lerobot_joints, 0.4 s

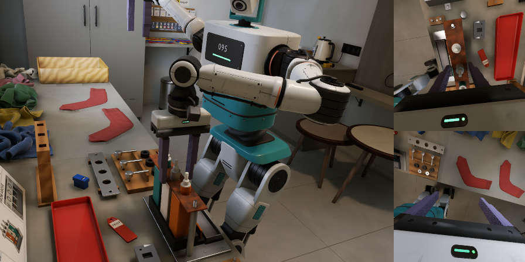R joints 148 57 -106 106 130 -113 53, 330 -283 1194, 0 0 -100, 0 -100 0, 128. L joints 89 56 -84 99 -90 95 -55, 474 298 937, 0 0 -100, 99 -14 0, 58. Torso joints 347. Base. Camera 845 884 1362, -53 -75 -40, -84 54 10
{"right_j1.pos": 148.0, "right_j2.pos": 56.8, "right_j3.pos": -106.3, "right_j4.pos": 106.0, "right_j5.pos": 129.9, "right_j6.pos": -112.6, "right_j7.pos": 52.8, "right_grip.pos": 100, "left_j1.pos": 88.9, "left_j2.pos": 55.8, "left_j3.pos": -84.2, "left_j4.pos": 98.6, "left_j5.pos": -90.0, "left_j6.pos": 94.9, "left_j7.pos": -54.9, "left_grip.pos": 45, "t1.pos": 346.9, "forward.pos": 0.0, "left.pos": 0.0, "turn_left.pos": 0.0}

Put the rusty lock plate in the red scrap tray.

{"right_j1.pos": 148.0, "right_j2.pos": 56.8, "right_j3.pos": -106.3, "right_j4.pos": 106.0, "right_j5.pos": 129.9, "right_j6.pos": -112.6, "right_j7.pos": 52.8, "right_grip.pos": 100, "left_j1.pos": 88.9, "left_j2.pos": 55.6, "left_j3.pos": -84.2, "left_j4.pos": 98.5, "left_j5.pos": -90.1, "left_j6.pos": 94.9, "left_j7.pos": -54.8, "left_grip.pos": 29, "t1.pos": 346.9, "forward.pos": 0.0, "left.pos": 0.0, "turn_left.pos": 0.0}
